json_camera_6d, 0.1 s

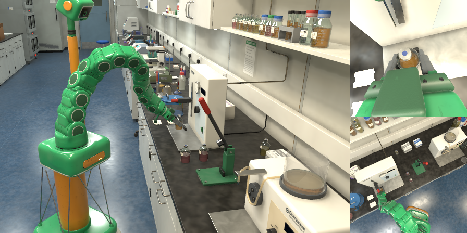R 30 42 2037, 76 56 33, 15 35 -93, 54. Camera 810, 2 -94 -35
{"arm": {"position": [0.030, 0.042, 2.037], "rotation": [0.632, -0.754, -0.179, 0.150, 0.346, -0.926], "gripper": 0.054}}

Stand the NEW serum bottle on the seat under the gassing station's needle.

{"arm": {"position": [0.034, 0.048, 2.039], "rotation": [0.630, -0.755, -0.181, 0.150, 0.347, -0.926], "gripper": 0.044}}
